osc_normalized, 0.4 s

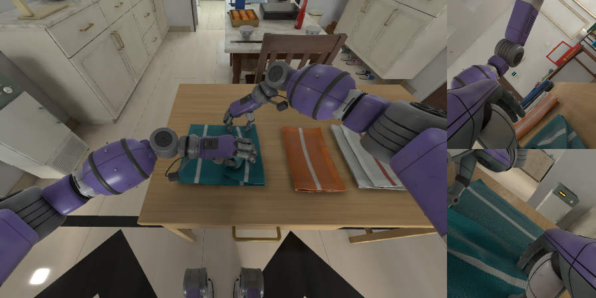R 587 -58 781, 0 0 -100, 1 100 0, 40, tips 15 19 124, 21 74 125, 4 74 125, -13 75 121. L 423 -57 814, 10 -67 -74, 10 74 -66, 52, tips 15 -13 125, 21 -80 126, 4 -80 125, -13 -81 122. Base. Head 0 54. Camera 182 0 1213, 58 0 -81, 0 -100 0

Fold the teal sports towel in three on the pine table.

[0.000, 0.000, 0.000, 0.000, 0.000, 0.000, 0.16, 0.006, 0.001, 0.006, 0.000, 0.000, 0.000, 0.007, 0.003, 0.006, 0.000, 0.000, 0.000, -0.119, 0.020, -0.032, 0.000, 0.000, 0.000, 0.12, 0.005, -0.052, -0.006, 0.000, 0.037, -0.006, 0.000, 0.021, -0.006, 0.000, 0.040, 0.000, 0.000, 0.000, 0.000, 0.000, 0.000]
